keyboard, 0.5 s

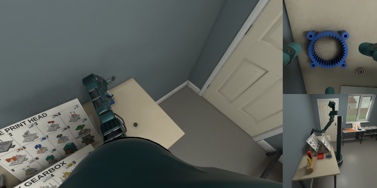R -248 705 467, 0 100 0, 6 0 -100, 104, tips 0 -60 152, 52 30 152, -52 30 152. Base. Camera 785, 0 82 57, 100 0 0

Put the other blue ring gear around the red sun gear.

> a3 f15 w2
